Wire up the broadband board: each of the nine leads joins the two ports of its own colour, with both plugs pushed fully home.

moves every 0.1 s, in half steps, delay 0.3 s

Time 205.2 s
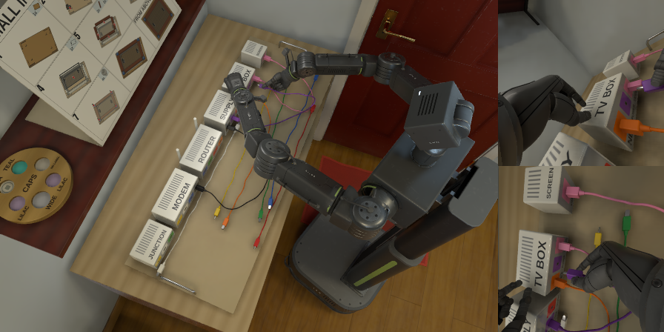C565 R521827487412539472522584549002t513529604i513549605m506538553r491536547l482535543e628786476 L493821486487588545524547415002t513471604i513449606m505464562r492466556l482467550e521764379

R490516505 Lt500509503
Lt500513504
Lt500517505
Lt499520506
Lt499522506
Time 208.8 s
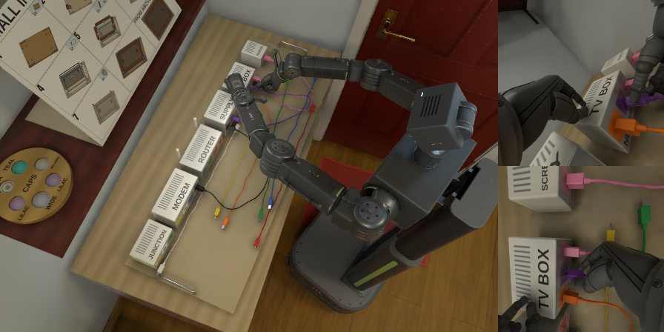C565 R513832491413545478533584543002t511529604i513549605m506538553r491536547l482535543e615785470 L493822487487588546525548416000t514463602i513449606m505464562r492466556l482467550e524767381

R480496499495506488500 L502528496t503542502
R480498499t506525489i505474487
R480496499498502496500
hold
R486498499
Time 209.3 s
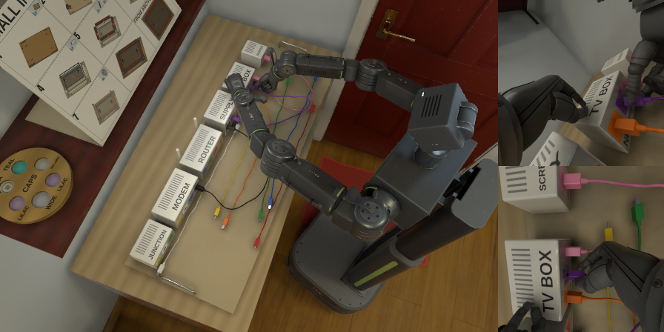C565 R512832491416551481542583537001t508530603i513550605m506538553r491536547l482535543e609783468 L493822486487588546525548416000t514463601i513449606m505464562r492466556l482467550e524768381

hold
Lt503542505
hold
hold
R494502500t509519492i504474488l500500501 Lt504543504
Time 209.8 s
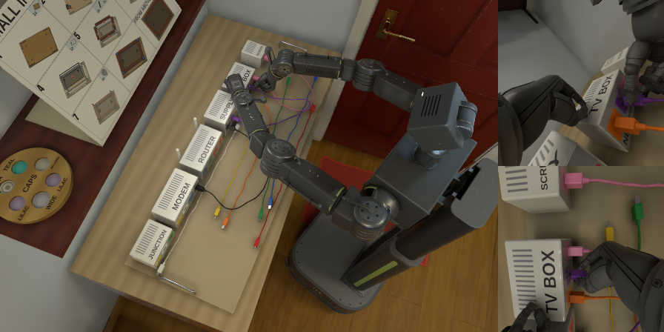C565 R511832491417552481544582536000t505533602i513551606m506538553r491536547l482535543e608782468 L493823486487588546525548416000t514463600i513449606m505464562r492466556l482467550e524768381

R498504500500500500500t508507498i502486495m500498503r500499503l501499503
R500504500t508493502i500501499m500499507r500498507l501498505
R500502500500498502500t507489502i499506499m500499508r500499505
R508504496502494508500t507489502i499507500e525504515
R521506491507490516500t503496501i499503500m500500502r500500502l500500501
R531506484509486521500t501501500i499501500m500500501l500500501 L506524498
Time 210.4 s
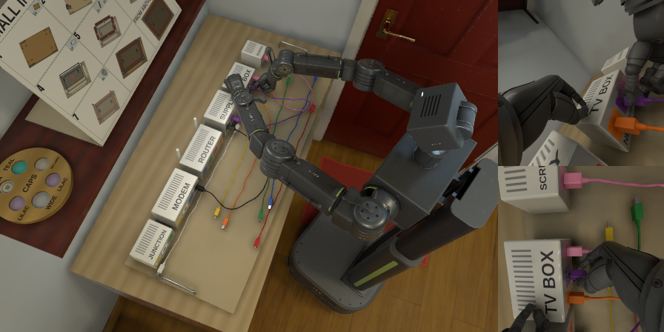C565 R511832491417552481543582536003t509528603i514552605m506536558r492534552l482534546e609782468 L493823486487588546525548416000t515463601i513449606m505464562r492466556l482467550e523768381

R535506484509486521500t499503500l500500501 Lt501543504
R525504486507490516500i499500500r500500501l500500501 Lt500543504
Ri499499500l500500501
hold
R500502500500498502500r500499501 Lt500542504
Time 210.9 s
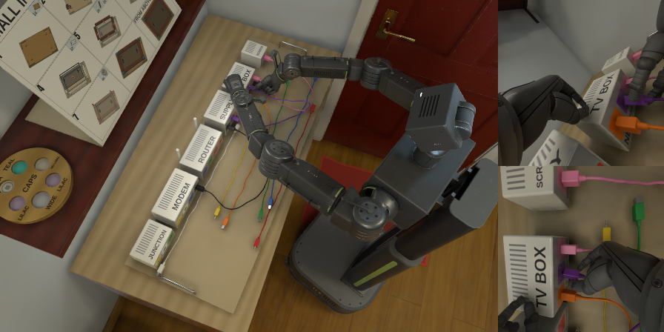C565 R516832489413544477531584544009t513524605i513556605m506536562r492534554l482533548e620786473 L493823486487588546525548416000t516463601i513449606m505464562r492466556l482467550e523768381

hold
Ri500499500l501500501
hold
Rt500505500i501495500 Lt500542503
R500502498 L506526498
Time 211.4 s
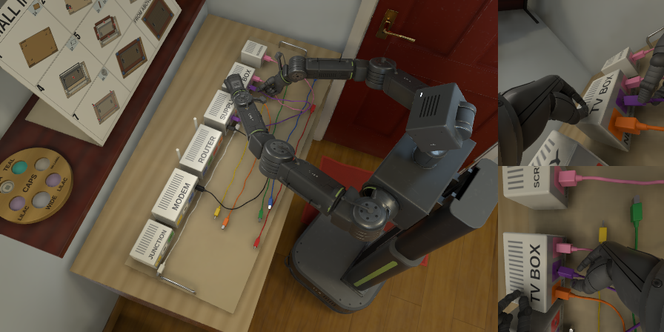C565 R517832488412542476528585545008t513524605i513555605m506536562r492534556l482533550e622786473 L493823486487588546525548416000t515463601i513449606m505464562r492466556l482467550e523768381

Rt500506500i501495500 L506528498t499542504
R500502498t500505500i500495500
Rt500505500i500495500 Lt501542504
Rt500505500i500495500 L504528498t501543504
Rt500505498i501495498
